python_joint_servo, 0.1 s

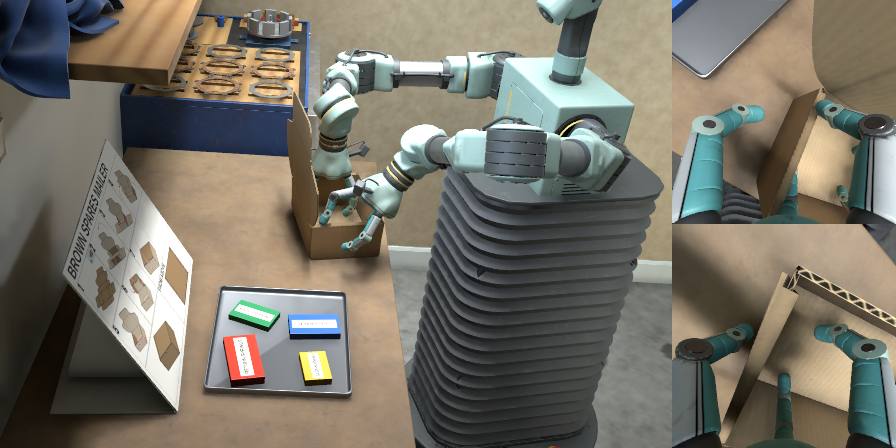R joints 87 17 -84 90 -135 122 127, 505 -50 869, -1 -6 -100, 10 99 -6, 77, tips 0 -47 147, 40 24 146, -40 24 146. L joints 116 36 -122 128 -145 77 51, 522 154 916, 60 -2 -80, 70 -48 53, 67, tips 0 48 146, 29 -17 145, -41 -11 146. Torso joints 272. Base. Camera 922 1489 1787, -24 -82 -52, -97 23 8
right.servo_j([1.523, 0.289, -1.472, 1.575, -2.356, 2.121, 2.220])
right.gripper.move(0.077)
right.move_thumb(0.000, -0.047, 0.147)
right.move_index(0.040, 0.024, 0.146)
right.move_middle(-0.040, 0.024, 0.146)
left.servo_j([2.030, 0.626, -2.134, 2.234, -2.523, 1.347, 0.893])
left.gripper.move(0.067)
left.move_thumb(0.000, 0.048, 0.146)
left.move_index(0.029, -0.017, 0.145)
left.move_middle(-0.041, -0.011, 0.146)
torso.move(0.272)
base.move(0.000, 0.000, 0.000)

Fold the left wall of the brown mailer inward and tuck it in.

right.servo_j([1.516, 0.278, -1.496, 1.564, -2.370, 2.120, 2.222])
right.gripper.move(0.085)
right.move_index(0.046, 0.026, 0.148)
right.move_middle(-0.046, 0.023, 0.148)
left.servo_j([1.998, 0.622, -2.149, 2.217, -2.523, 1.345, 0.893])
left.gripper.move(0.053)
left.move_thumb(0.000, 0.043, 0.146)
left.move_index(0.032, -0.018, 0.146)
left.move_middle(-0.031, -0.018, 0.146)
